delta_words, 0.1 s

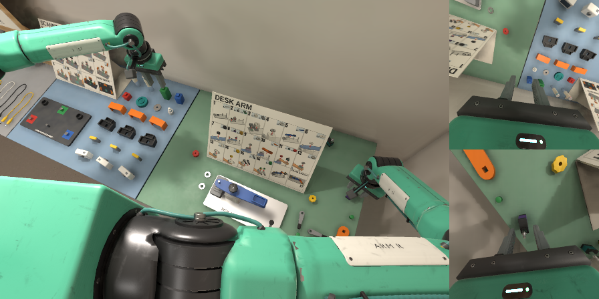R 368 904 243, 0 100 0, -71 0 71, 40. L -310 647 572, 0 100 0, -95 0 30, 37. Base. Camera 968, -10 90 42, 99 11 0

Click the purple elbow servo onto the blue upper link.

R down 20 near 1 tipaway 0 L right 0 B500500500
